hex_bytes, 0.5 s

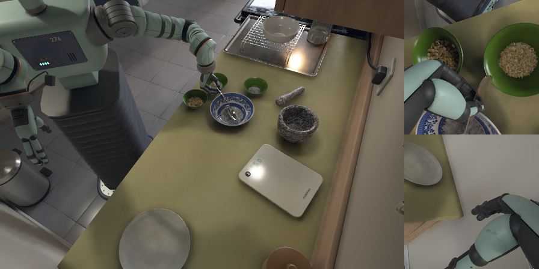R -434 536 367, 0 100 0, 22 0 -98, 81, tips 13 -10 103, 18 89 104, 3 90 105. L 27 712 728, 69 72 2, 71 -68 15, 0, tips 13 -33 104, 15 -43 104, 4 -43 104. Camera 771, -4 81 58, 100 5 0

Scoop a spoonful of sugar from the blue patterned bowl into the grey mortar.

8008008008008008000008008008008008008008008008007DB82175B89F879799FFF800800800800800800800800800
